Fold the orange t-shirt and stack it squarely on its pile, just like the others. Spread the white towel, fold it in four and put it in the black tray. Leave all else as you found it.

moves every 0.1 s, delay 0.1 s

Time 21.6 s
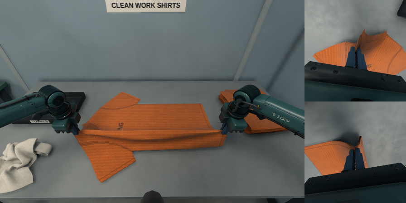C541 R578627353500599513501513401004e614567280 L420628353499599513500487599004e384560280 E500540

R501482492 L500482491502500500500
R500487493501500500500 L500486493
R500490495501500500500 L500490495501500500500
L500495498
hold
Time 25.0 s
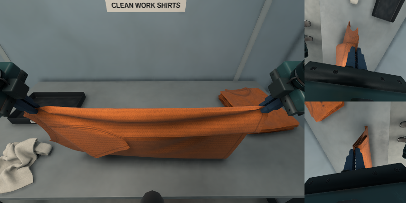C541 R578569326500592539500539408004e631546259 L420569326500592539499461592004e368541254 E500540

R500472485504500500500 L500473485504500500500
R501472484504500500500 L500473484505500500500
R501472484504500500500 L500472484505500500500
R501472483505500500500 L500472483505500500500
R500473483505500500500 L501473483505500500500
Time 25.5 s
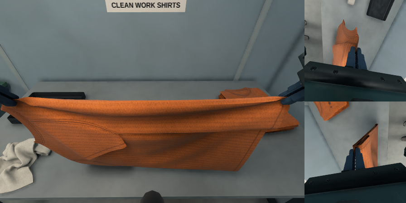C540 R578554317500589546500546411004e633541255 L420555317500588547499453588004e367538249 E500540

R500473483505500500500 L500473482505500500500
R500473482505500500500 L500473482504500500500
R500473482505500500500 L500473482504500500500
R500473482504500500500 L500474482505500500500
R500474482504500500500 L500474481505500501500
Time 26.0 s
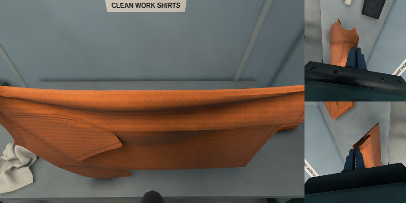C541 R578539308500584555500555416004e633538252 L420540307500584554499446584004e366536245 E500540

R500475481505500500500 L500475481505500501500
R501477483504500500500e500493500 L500477483504500500500
R501481486503500500500e499491499 L500481486503500500500
R500486490502500500500e500492498 L500486490503500500500e501495498
R500490492502500500500e500495498 L500490493
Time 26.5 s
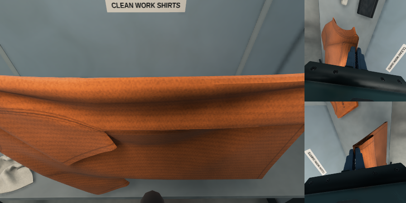C540 R578527299500580561500561420004e633534252 L420528298500580561500439580004e367534245 E500540

R500494495e500498500 L500494496
Re500499500
hold
L500500500501500500500
hold
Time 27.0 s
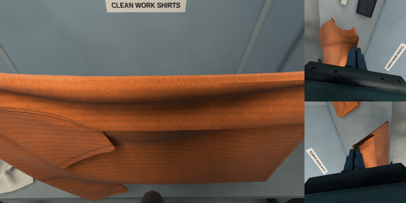C541 R578526297499579561500561421004e633533252 L420527297500579561499439579004e367533245 E500540

hold
hold
hold
hold
hold
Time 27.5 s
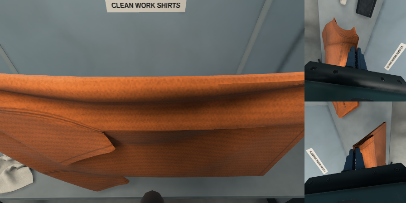C541 R578526297499579561500561421004e633533252 L420527297500578562500438578004e367533244 E500540

hold
hold
hold
hold
hold
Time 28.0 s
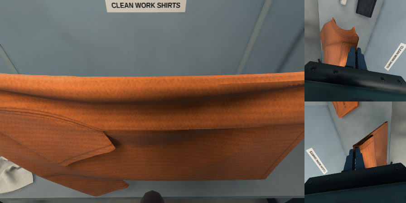C541 R578526297499579561500561421004e633533252 L420527297500579562499438579004e367533245 E500540

hold
hold
hold
hold
hold
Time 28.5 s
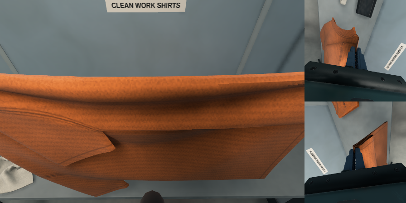C541 R578526297499579561500561421004e633533252 L420527297500579562499438579004e367533245 E500540

hold
hold
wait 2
R501501493501500499500 L500501493
R501502486 L500502486501500500500
R501503482502501499500 L500502481
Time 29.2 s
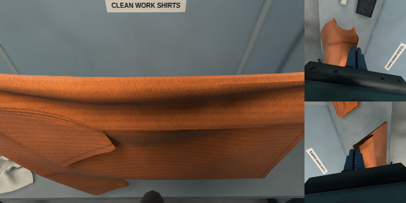C541 R578526296500579562500562421004e633533251 L420527296500579562499438579004e366533244 E500540

R500503483 L500502483
R500502490 L500501490
hold
hold
L499500500501500500500
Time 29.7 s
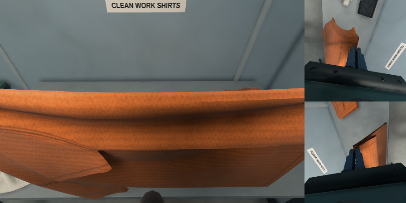C540 R578527290501578563500563422004e634533246 L420528290500578563500437578004e366535239 E500540

hold
hold
hold
hold
hold
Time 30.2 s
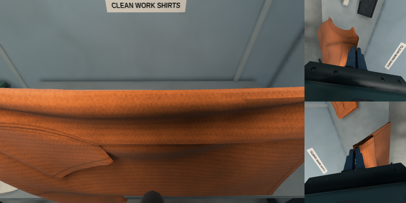C541 R578527290501578563500563422004e634533246 L420528290500578563499437578004e366535238 E500540

L500500500
R500503500e500504497 L500503500e500503502
R500509500e500509497 L500509500e500508502
R501514500e500516499 L500514500e500514502
R501519500e500521500 L500519500e500519501
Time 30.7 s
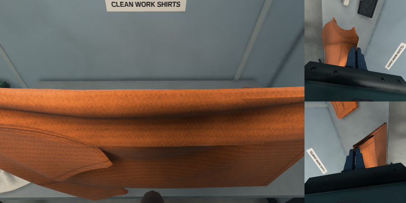C540 R578527290501578563500563422004e634533246 L420528290500578563500437578004e366535239 E500540

R500524500e501524498 L500524500e500523498
R500528500e501526493 L500528500e499526493
R500527500e501525493 L500527500e500525494
R500524500e501524497 L500523500e500523498
R500521500e500523500 L499522500e500522500
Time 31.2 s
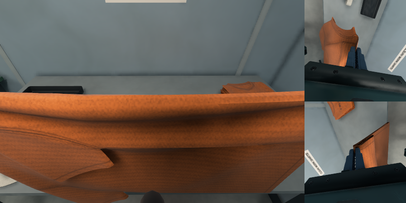C540 R578529290501578563500563422004e635534243 L420529290500578563500437578004e366536237 E500540

R500521500e500523501 L499522500e500522501
R500523500e500524500 L500523500e500523500
R500523500e500524499 L500523500e500522500
R500522500e500523500 L500522500e500522500
R500521499e500523501 L500521500e500522501
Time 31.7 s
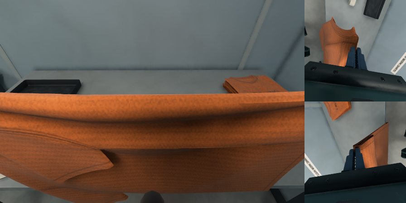C541 R578529290501578563500563422004e635534243 L420529290500578563500437578004e366536237 E500540

R500522500e500523500 L500522500e500522501
R500522500e500524500 L500522500e500522501
R501522500e500524500 L500522499e500523500
R500523500e500524500 L500523500e500523500
R500522500e500524501 L499522500e500523501
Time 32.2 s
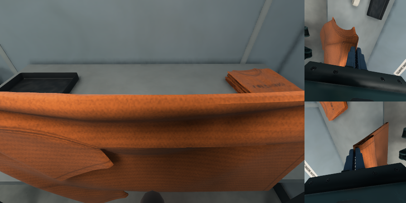C541 R578528290501578563500563422004e634534243 L420529290500578563500437578004e366535237 E500540

R500519500e499522506 L499519500e500521505
R500514500e499518508 L500514500e501516507
R500507500e499511505 L500508500e500508504
Re500504501 Le500502501
hold
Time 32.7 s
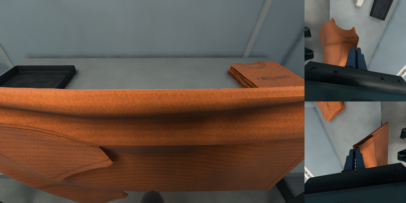C541 R578526290501578563500563422004e634533246 L420527290500578563500437578004e366534239 E500540

hold
R500501500
hold
L500500500
hold
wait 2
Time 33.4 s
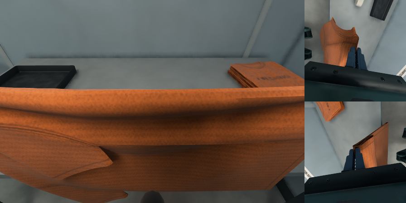C541 R578527290501578563500563422004e634533246 L420527290500578563500437578004e366535239 E500540

hold
B508500500
B523500500
B539500500
B551500500
B557500500
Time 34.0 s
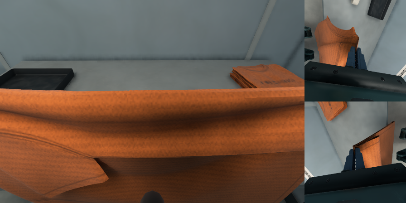C540 R578527290501578563500563422004e634533243 L420527290500577563500437577004e366535236 E500540

B557500500
B551500500
B541500500
B526500500
B510500500
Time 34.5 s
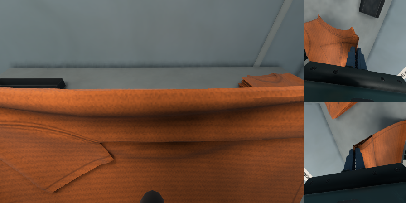C541 R578527290501578563500563422004e634533244 L420528290500578563500437578004e366535237 E500540

hold
hold
hold
hold
hold
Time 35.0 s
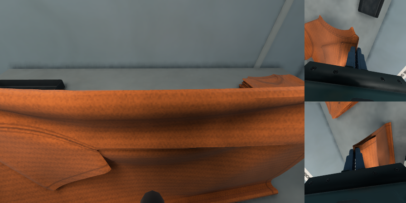C541 R578527290501578563500563422004e634533246 L420527290500578563500437578004e366535239 E500540

hold
hold
hold
hold
hold
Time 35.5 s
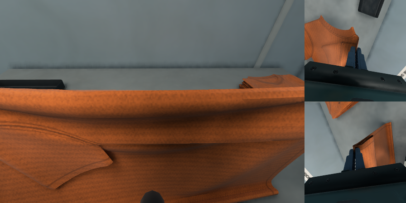C541 R578527290501578563500563422004e634533246 L420527290500578563500437578004e366535239 E500540

hold
R500503504 L500503504
R500507509 L500507509
R500511515 L500511515
R500513519 L500512519500500500500
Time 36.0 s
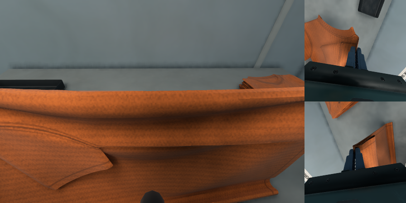C541 R578529293501578563500563422004e634534245 L420529292500578563499437578004e366535238 E500540

R500514522499500500500 L500514522
R500516523 L499516524500500500500
R500517524 L499517524
R500517523 L500517524500500500500
R500516523500500500500 L500516523
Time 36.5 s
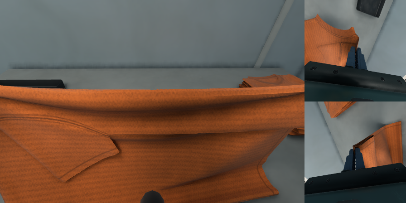C541 R578537305501579562500562421004e634536245 L420538304500578562500438578004e366536238 E500540

R500517524 L500517524500500500500
R500517524500499500500 L499517524
R499517523 L500517523
R499517523500500500500 L500516523500500501500
R500517523 L500517524
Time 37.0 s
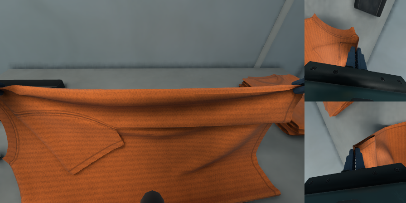C540 R578546317500579561501561421004e634538248 L420547317500579561500439579004e366537242 E500540

R500517523500500500500 L499518524499499500500
R500517523 L499517523
R500517523499500501500 L499517523500500500500
R500518523 L500517523
R500517523 L500518523500500500500
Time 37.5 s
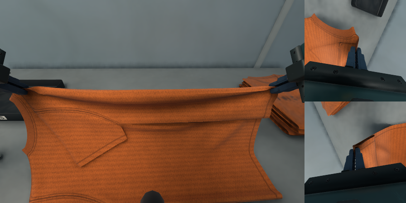C541 R578555330500580560500560420004e633541254 L420556329500580560500440580004e367539249 E500540

R500518523 L499518523
R500518522500500500500 L499518523
R499518522e496503511 L500517522500500500500
R500518523 L500518522
R500518523500500500500 L500518523
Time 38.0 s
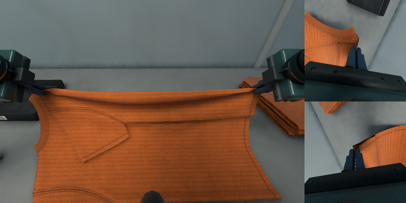C541 R578566342500580559500559420004e631545260 L420566342500580559500441580004e369542256 E500540

R500519522499500500500 L499519523500500500500
R500518522 L499518522
R500518522 L500518522500500500500
R500518522500500500500 L500518522e507503516
R500519522 L499518523499500501500
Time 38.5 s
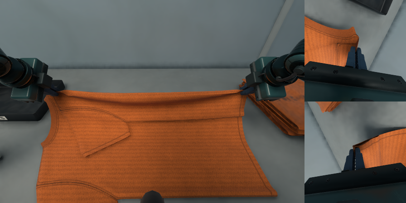C540 R578575354500581559500559419004e628548267 L420576354500581559500441581004e371545264 E500540

R499519522 L499518523
R500518522500500500500 L499519522
R500519521 L499519521
R500517519 L499517519500499500500
R500514516500500500500 L500514516
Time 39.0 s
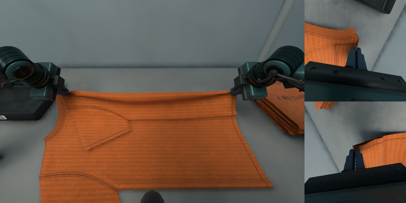C541 R578585366500582558500558418004e623553274 L420585365500582558500442582004e375547272 E500540

R500510512 L500510512
R500507509 L500507508
R500504505 L500504504
hold
hold
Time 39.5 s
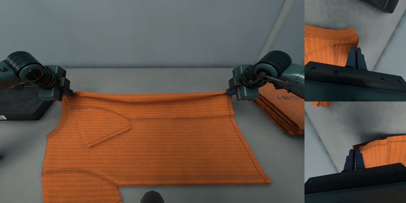C541 R578589371500582558500558418004e620555278 L420590370499582558500442582004e378550276 E500540

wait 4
L499499500
hold
hold
L500500500
hold
hold
hold
L500500501
R500502503499500500500 L500502504499500500500
R500504507498500500500 L500504507
R500506512497500499500 L500506511498500500500
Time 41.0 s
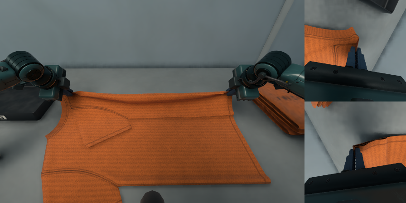C540 R578589371499582557500557418004e620555278 L420590371499582557500443582004e378550276 E500540

R500507514497500499500e491497512 L500508514497500500500
R500509516497500500500e490499512 L500509516497500500500
R500510517497500500500 L500511517497500500500
R500512517496500500500 L500512517496500500500
R500511517496500500500 L499512517496500500500
